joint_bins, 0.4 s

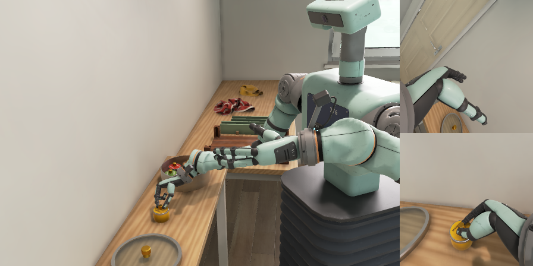R joints 11 24 -9 101 26 -59 92, 537 -245 51, 46 54 -70, 76 -65 0, 3, tips 13 27 104, 13 49 105, 6 37 59. L joints 16 89 6 127 80 -32 137, 462 249 471, 40 -92 -1, -89 -39 23, 81, tips 13 10 103, 18 -89 104, 3 -89 105. Torso joints 334. Base. Camera 713 839 746, -27 -89 -37, -95 31 -6

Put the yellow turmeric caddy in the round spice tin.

131 135 138 153 151 95 134 0 128 129 128 128 128 128 128 128 125 128 128 128 128 128 128 128 255 128 128 128 128 128 128 128 128 128 128 128 128 128
